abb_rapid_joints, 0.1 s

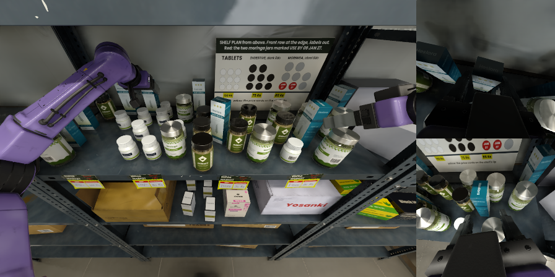R joints 124 87 107 122 -49 -108 59, 438 -343 1359, 73 13 -67, 21 -98 4, 62. L joints 110 42 99 78 -84 -89 64, 699 247 1337, 77 1 -64, 1 -100 0, 68. Torso joints 826. Base. Head 0 40. Camera 135 0 1552, 77 0 -64, 0 -100 0
T_ROB_R: MoveAbsJ [123.6,87.3,106.7,121.7,-48.6,-107.5,58.7], vmax, fine, tool0;
T_ROB_R: g_MoveTo 62.5;
T_ROB_L: MoveAbsJ [109.9,41.8,99.2,78.2,-83.8,-89.2,63.7], vmax, fine, tool0;
T_ROB_L: g_MoveTo 68.3;
Set_torso [826.3];
Set_base [0.0,0.0,0.0];
Set_head [0.0,40.0];

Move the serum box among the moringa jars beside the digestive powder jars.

T_ROB_R: MoveAbsJ [123.3,85.7,106.4,121.4,-50.7,-106.6,60.2], vmax, fine, tool0;
T_ROB_L: MoveAbsJ [109.4,43.4,100.5,80.7,-82.9,-90.6,64.1], vmax, fine, tool0;
Set_torso [825.2];
Set_base [0.1,0.0,0.0];
